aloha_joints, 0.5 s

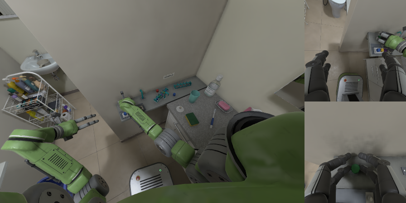R joints -29 -3 58 38 -2 -57 128, 660 63 946, 72 15 -68, 21 -98 0, 15, tips 18 -16 146, 18 15 146, -18 19 147, -18 -19 147. L joints 34 -17 40 117 151 151 -155, 448 289 1077, 55 -25 -80, 8 -94 34, 126, tips 18 74 147, 18 -74 147, -18 -74 147, -18 74 147. Torso joints 785. Base. Head -16 53. Camera 104 -19 1623, 58 -17 -80, -28 -96 0
[0.585, -0.290, 0.692, 2.040, 2.635, 2.636, -2.701, 1.00, 0.018, 0.074, 0.147, 0.018, -0.074, 0.147, -0.018, -0.074, 0.147, -0.018, 0.074, 0.147, -0.508, -0.055, 1.017, 0.668, -0.027, -0.993, 2.232, 0.12, 0.018, -0.016, 0.146, 0.018, 0.015, 0.146, -0.018, 0.019, 0.147, -0.018, -0.019, 0.147, 0.785, 0.000, 0.000, 0.000, -0.280, 0.924]

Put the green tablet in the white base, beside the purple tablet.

[0.585, -0.290, 0.692, 2.040, 2.635, 2.636, -2.701, 1.00, 0.018, 0.074, 0.147, 0.018, -0.074, 0.147, -0.018, -0.074, 0.147, -0.018, 0.074, 0.147, -0.509, -0.076, 1.080, 0.692, 0.011, -1.070, 2.233, 0.14, 0.018, -0.017, 0.146, 0.018, 0.017, 0.147, -0.018, 0.015, 0.146, -0.018, -0.016, 0.147, 0.784, 0.000, 0.000, 0.000, -0.279, 0.924]
